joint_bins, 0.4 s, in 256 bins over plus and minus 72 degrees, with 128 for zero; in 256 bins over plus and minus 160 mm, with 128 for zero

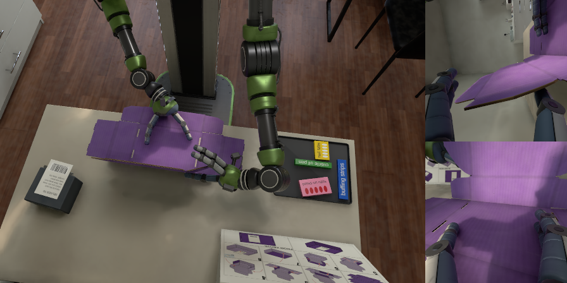R joints -31 -19 85 111 -25 -23, 456 7 16, 94 23 -23, 25 -97 7, 126, tips 0 -75 145, 12 74 147, -12 74 146. L joints 14 31 47 57 -96 -122, 591 121 165, -17 -98 14, 19 -17 -97, 126, tips 0 74 146, 12 -74 147, -12 -74 147. Torso joints 671. Base. Camera 879 194 1034, -39 -3 -92, -12 99 2

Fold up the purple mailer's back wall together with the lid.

128 128 128 128 128 128 255 128 128 128 128 128 128 128 128 128 131 114 146 132 119 130 255 128 128 128 128 128 128 128 128 128 128 128 128 128
